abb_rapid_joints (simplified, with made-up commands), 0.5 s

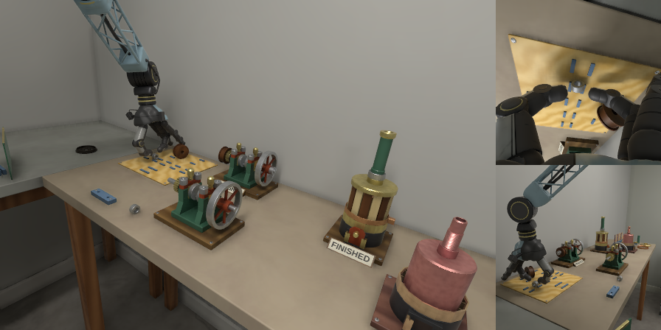R joints -21 58 -5 73 -5 52 23, 838 214 891, -1 -16 -99, 100 -3 0, 33, tips 0 -29 158, 30 122 159, 0 26 160, -30 124 157. Torso joints 566. Base. Camera 68 -464 1253, 87 35 -36, 40 -91 9
MoveAbsJ [-21.2,58.0,-5.1,73.1,-5.1,52.3,23.2], v10, fine, tool0;
g_MoveTo 32.6;
Set_thumb [0.0,-29.5,158.2];
Set_index [30.3,122.2,159.2];
Set_middle [0.0,26.4,159.7];
Set_ring [-30.3,124.3,157.1];
Set_torso [566.2];
Set_base [0.0,0.0,0.0];

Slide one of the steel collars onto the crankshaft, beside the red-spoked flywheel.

MoveAbsJ [-21.1,59.3,-5.1,72.8,-5.1,51.3,23.3], v40, fine, tool0;
g_MoveTo 20.2;
Set_thumb [0.0,-23.5,158.3];
Set_index [30.3,124.2,157.2];
Set_middle [0.0,18.7,160.5];
Set_ring [-30.3,125.0,157.0];
Set_base [0.1,0.0,0.0];
